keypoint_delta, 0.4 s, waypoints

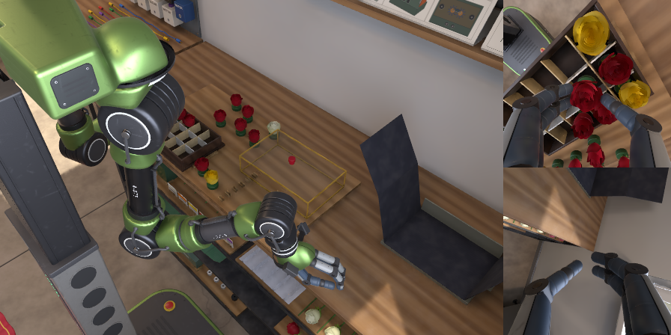R 155 917 547, 76 62 -20, 60 -79 -16, 13, tips 0 -15 146, 12 14 146, -12 14 147. L -343 1069 1350, 0 100 0, 4 0 100, 39, tips 0 28 145, 12 -29 146, -12 -28 146. Base. Camera 1164, -2 71 70, 100 3 0

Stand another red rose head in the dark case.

R500500500502496499497503500t500500500i500500500m500500500 L500518499499499487500500516t500493499i500507498m500506499 B500500500
